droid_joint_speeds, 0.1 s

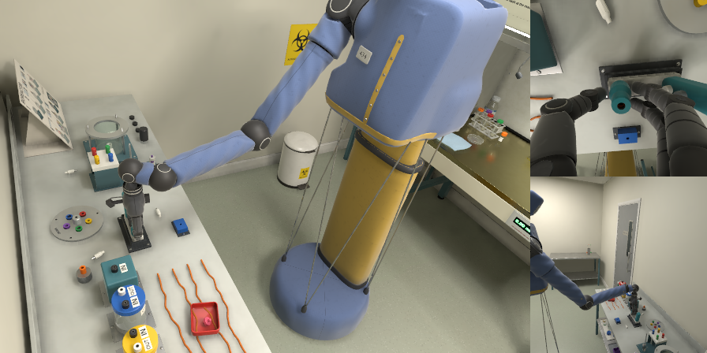R joints 36 0 -14 62 46 -100 72, 924 -197 76, -1 -2 -100, -27 -96 2, 40, tips 0 -32 176, 15 31 178, -15 30 178. Torso joints 926. Base. Camera 1231 767 1137, -52 -58 -62, -81 57 14

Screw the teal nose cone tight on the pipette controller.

[-0.09, 0.00, 0.20, 0.15, -0.97, -0.02, -1.23, 0.74, 0.000, 0.000, 0.000, 0.000, 0.000, 0.000, 0.000, 0.000, 0.000, 0.000, 0.000, 0.000, 0.00]
